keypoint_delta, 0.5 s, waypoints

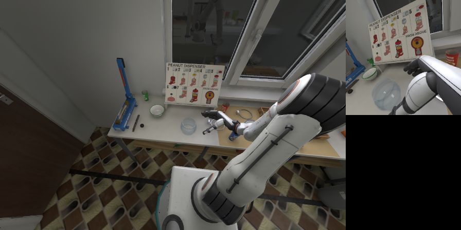R 225 682 466, -80 59 9, 11 0 99, 136, tips 21 -16 175, 30 149 176, 5 149 178, -18 150 173, -40 147 146. Base. Camera 1589, 0 79 62, 100 0 0

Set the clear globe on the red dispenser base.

R406570515500501500501501500i500500500m500500500r500500500l500500500 B500500500
